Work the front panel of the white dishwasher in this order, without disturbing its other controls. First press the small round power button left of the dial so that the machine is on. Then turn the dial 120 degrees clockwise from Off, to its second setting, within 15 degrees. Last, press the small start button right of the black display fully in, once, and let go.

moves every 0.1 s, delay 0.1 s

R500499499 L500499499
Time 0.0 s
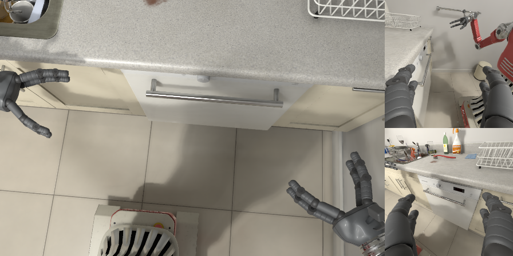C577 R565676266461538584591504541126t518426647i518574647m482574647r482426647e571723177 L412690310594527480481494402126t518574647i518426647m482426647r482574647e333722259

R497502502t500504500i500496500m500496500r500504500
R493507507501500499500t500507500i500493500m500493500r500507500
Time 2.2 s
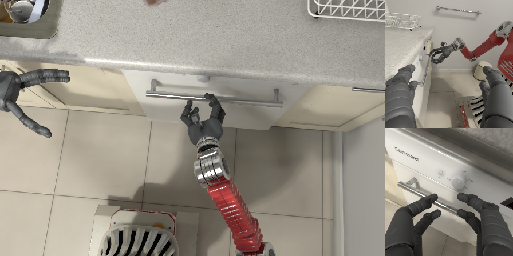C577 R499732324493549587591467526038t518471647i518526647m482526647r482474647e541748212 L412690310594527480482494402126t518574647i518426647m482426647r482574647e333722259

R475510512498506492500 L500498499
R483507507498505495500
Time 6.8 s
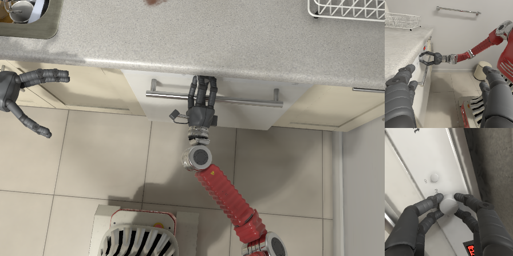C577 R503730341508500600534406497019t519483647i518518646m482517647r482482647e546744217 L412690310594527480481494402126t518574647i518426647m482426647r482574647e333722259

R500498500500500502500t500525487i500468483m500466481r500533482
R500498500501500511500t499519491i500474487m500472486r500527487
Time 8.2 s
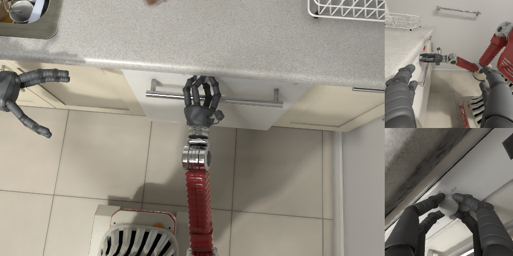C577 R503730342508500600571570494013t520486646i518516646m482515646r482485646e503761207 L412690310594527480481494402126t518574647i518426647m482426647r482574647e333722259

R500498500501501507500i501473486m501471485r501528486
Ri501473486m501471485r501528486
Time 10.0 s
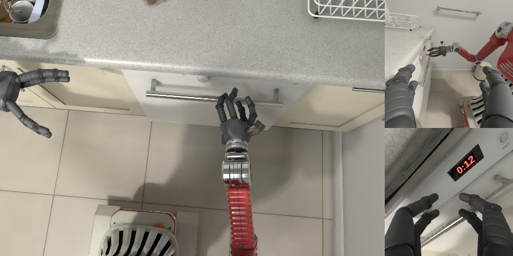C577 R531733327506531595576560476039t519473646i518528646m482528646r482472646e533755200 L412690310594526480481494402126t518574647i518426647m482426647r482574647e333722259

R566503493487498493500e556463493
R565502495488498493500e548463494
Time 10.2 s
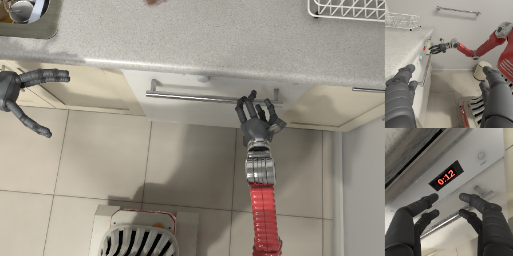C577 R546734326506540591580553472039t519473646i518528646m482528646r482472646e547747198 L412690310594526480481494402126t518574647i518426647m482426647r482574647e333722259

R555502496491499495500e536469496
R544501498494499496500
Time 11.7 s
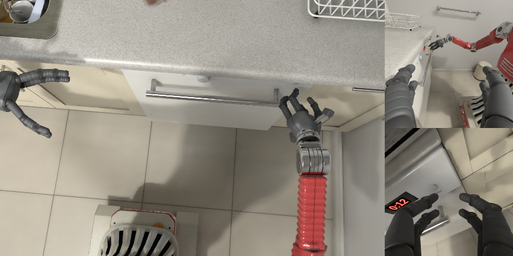C577 R575737329507552585584543467039t519473646i518528646m482528646r482472646e566730201 L412690310594527480481494402126t518574647i518426647m482426647r482574647e333722259

R501499510
R500498506
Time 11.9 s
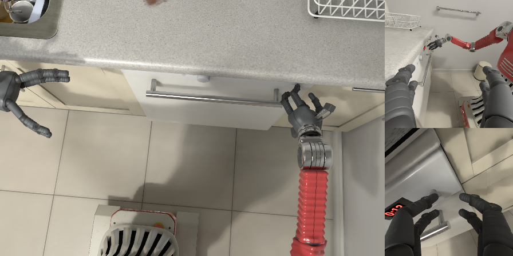C577 R576738332507552585584543467039t519473646i518528646m482528646r482472646e566730204 L412690310594527480481494402126t518574647i518426647m482426647r482574647e333722259

R501499505t500497501
Rt500496502
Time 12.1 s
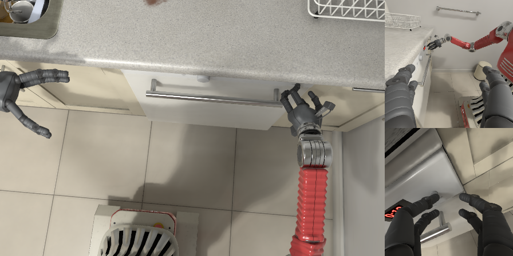C577 R576737333506552585585543468037t518475645i518528646m482528646r482472646e566730204 L412690310594527480481494402126t518574647i518426647m482426647r482574647e333722259

Rt500494503i500500501
hold
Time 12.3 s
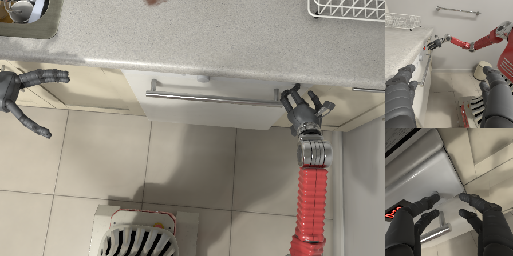C577 R576737333506551586585543468036t518476645i518528646m482528646r482472646e566730205 L412690310594527480481494402126t518574647i518426647m482426647r482574647e333722259

Rt501493503
R501500502t501492503
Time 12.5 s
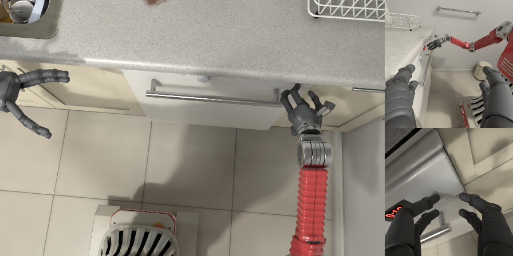C577 R576737333506551586585543468036t518476645i518528647m482528646r482472646e566730204 L412690310594527480481494402126t518574647i518426647m482426647r482574647e333722259

R501500495
R500499486t502489503i500502500m500502500r500498501e504497486
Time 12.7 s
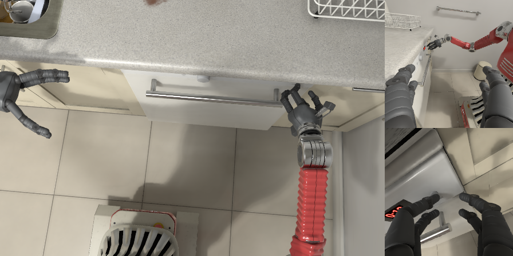C577 R576737333506551586585543468037t518475646i518528647m482528646r482472646e566730204 L412690310594527480481494402126t518574647i518426647m482426647r482574647e333722259

R497497473t501487501i500505499m500505500r500495500
R496494462498500500500t500491499i500508500m500509500r500492500
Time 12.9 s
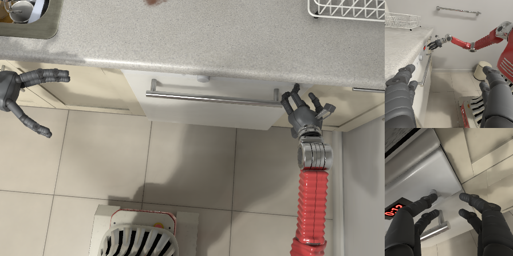C577 R576738331506552585584543468044t519468648i518528647m482528646r482471646e566730202 L412690310594527480481493402126t518574647i518426647m482426647r482574647e333722259

R496493458496500500500t499494498i500511500m500511500r500490500
R497491459496500500500t499495499i500512500m500512500r500489500
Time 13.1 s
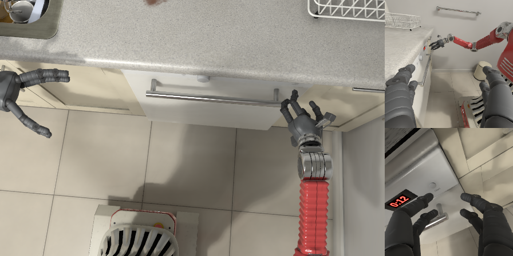C577 R575737323506552585584543467055t519461648i518532646m482532646r482468646e568729194 L412690310594527480481494402126t518574647i518426647m482426647r482574647e333722259

R497490463496500500500t500493499i500512500m500512500r500488500
R497491470497500500500t500491500i500512500m500512500r500488500e503493476
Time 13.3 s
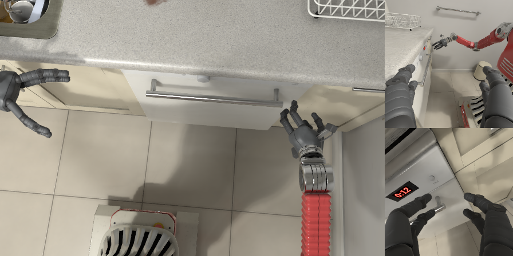C577 R575735314507555583584541466065t518458647i518539647m482539647r482461647e569728187 L412690310594526480481493402126t518574647i518426647m482426647r482574647e333722259

R498492479t500489500i500512500m500511500r500488500
R499494486t500489500i500512500m500511500r500488500
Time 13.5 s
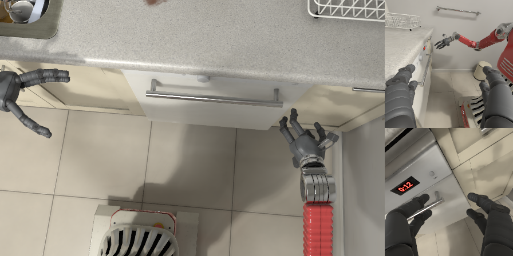C577 R574734308507557582584541465077t518453647i518546647m482546647r482454647e569727182 L412690310594526480481494402126t518574647i518426647m482426647r482574647e333722259

R500496493499500500500t500489500i500511500m500511500r500488500
Rt500489500i500511500m500512500r500488500
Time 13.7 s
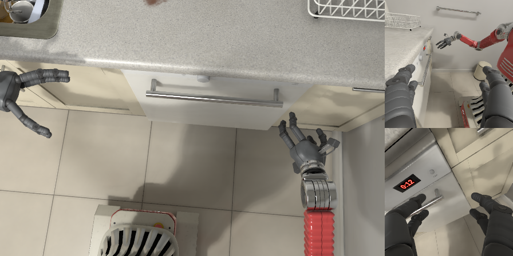C577 R574732305507557582584541465091t518446647i518554647m482553647r482447647e569726179 L412690310594527480481494402126t518574647i518426647m482426647r482574647e333722259

Rt500488500i500511500m500512500r500489500
Rt500490500i500511499m500512499r500489499
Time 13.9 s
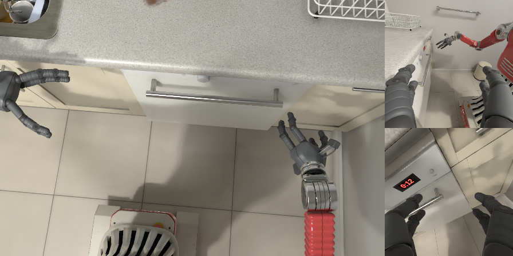C577 R574732304507558581584540465105t518439647i518560647m482560647r482439647e569726179 L412690310594527480481494402126t518574647i518426647m482426647r482574647e333722259

R500499499t500493500i500510499m500510499r500490499
Rt500495500i500506500m500506500r500494500
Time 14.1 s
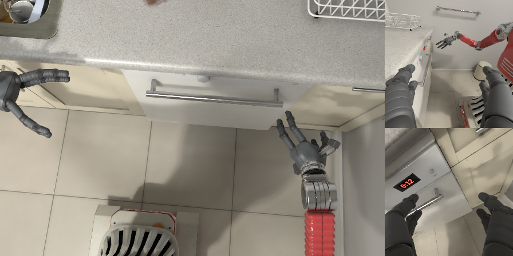C577 R574732304507558581584540465120t518431647i518568647m482568647r482432647e569726179 L412690310594527480481494402126t518574647i518426647m482426647r482574647e333722259

hold
hold
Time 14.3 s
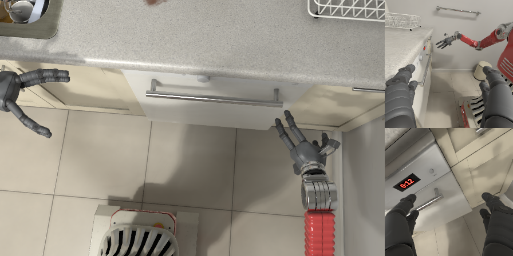C577 R574732304507558581584540465126t518428647i518573646m482574646r482426646e569726179 L412690310594527480481494402126t518574647i518426647m482426647r482574647e333722259

hold
hold
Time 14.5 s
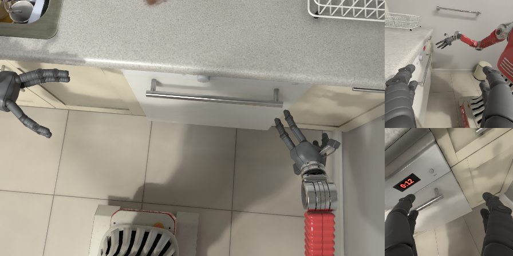C577 R574732304507558581584540465126t518426647i518574647m482575646r482426647e569726179 L412690310594527480481494402126t518574647i518426647m482426647r482574647e333722259

hold
hold
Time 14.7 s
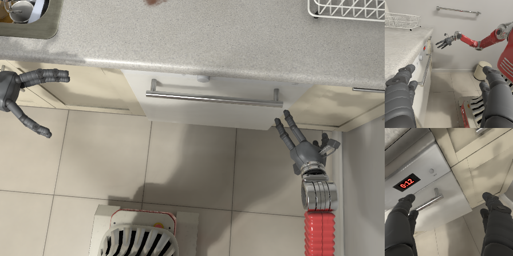C577 R574732304507558581584540465126t518426647i518574647m482574647r482426647e569726179 L412690310594527480481494402126t518574647i518426647m482426647r482574647e333722259

hold
hold
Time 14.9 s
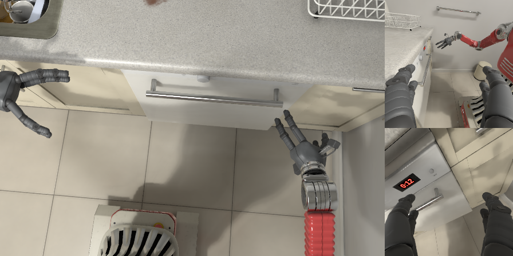C577 R574732304507558581584540465126t518426647i518574647m482574647r482426647e569726179 L412690310594527480481494402126t518574647i518426647m482426647r482574647e333722259

hold
hold
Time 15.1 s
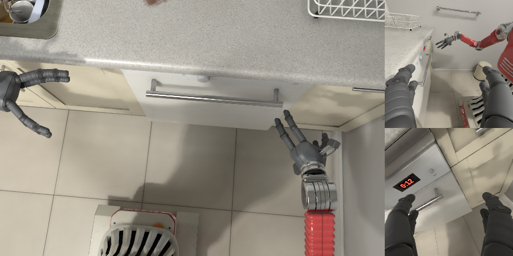C577 R574732304507558581584540465126t518426647i518574647m482574647r482426647e569726179 L412690310594527480481494402126t518574647i518426647m482426647r482574647e333722259

hold
hold
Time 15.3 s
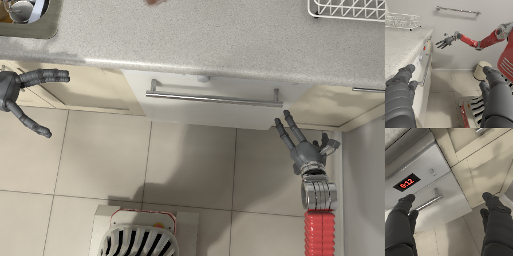C577 R574733304507558581584540465126t518426647i518574647m482574647r482426647e569726179 L412690310594527480481494402126t518574647i518426647m482426647r482574647e333722259

hold
hold
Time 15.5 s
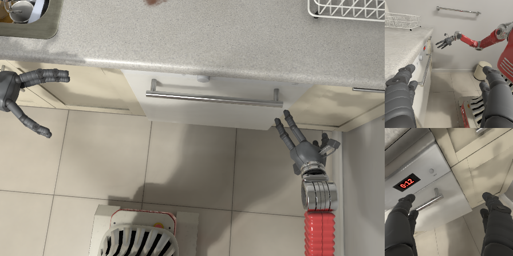C577 R574732304507558581584540465126t518426647i518574647m482574647r482426647e569726179 L412690310594527480481494402126t518574647i518426647m482426647r482574647e333722259

done
